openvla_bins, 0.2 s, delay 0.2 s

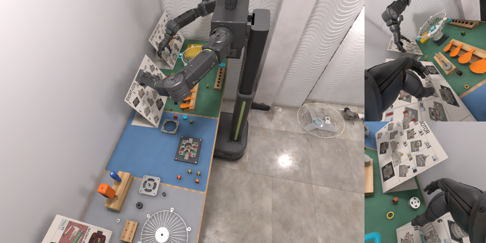R -124 -496 1499, 10 57 81, -87 44 -20, 72, tips 12 -3 104, 20 81 105, 5 82 105, -9 34 55, -18 33 50. L -156 -216 1275, 9 55 83, -24 82 -52, 32, tips 13 -17 104, 20 -62 105, 5 -61 105, -8 -34 56, -18 -33 50. Base. Camera 1127, -9 -57 -82

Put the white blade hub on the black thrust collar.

113 141 145 132 145 151 227 128 128 128 128 128 128 128 128 128 128 128 128 128 128 128 128 128 128 128 128 128 101 128 128 128 128 128 128 128 128 128 128 128 128 128 128 128 128 128 128
